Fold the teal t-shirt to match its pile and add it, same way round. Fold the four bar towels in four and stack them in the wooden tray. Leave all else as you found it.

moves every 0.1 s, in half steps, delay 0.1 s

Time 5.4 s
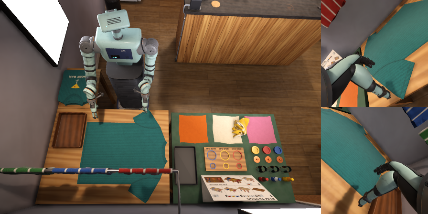C568 R388828366500600501499501400077t513495605i518583606m503587605e369830442 L484831381500600500486500599078t513504605i518416606m503413606e491837456

R427530468t500499499i500500499m500495500 L502532504498476499500i500500499m500503499e537504514
R435534471t500497499i500501499m500498500 L504536505500478500500t500503498i500496498m500503499e537504514
R442540474t500512501i500491501m500494500 L502538504500478500500t500500499i500496498m500504500e535502510
R450544477t500502499i500497500 L500540503500476500500t500496500i500499498m500505500e531500508
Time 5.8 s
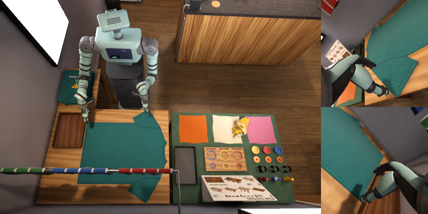C568 R372836359500600501499501400068t513500605i518580606m503582605e354827443 L485839382500600500468500595068t513500604i518421607m504418605e499838460

R461546482i500497499m500495500 L500542503500476500500i500503498m500505500e529500508
R472546488t500498499m500495500 L502544504500478500500t500496500i500492498m500505500e527498504
R483548496t500502500m500498500 L502546504500480500500t500499500i500492499m500502500e525498503
R493552500t501513500i500493501m500495500 L500548503499482502500t500490500i500505500m500503500e518500506
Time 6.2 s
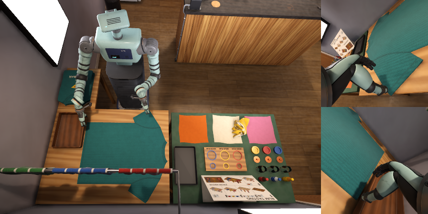C568 R364847354500600501499501400059t513503605i518575605m504575605e349827445 L485850382501600500452500588063t513496604i518417606m504424605e506838461

R497560500498502499500t500501500i500498500m500498500 L502552501t500499500i500502500
R502568501t500505500i500495500m500497500 L502556501500498500500i500505499m500502500
R502558501t499496500i500502500m500501500 L503548502
R500542503t500497500m500501500 L500536503i500504500
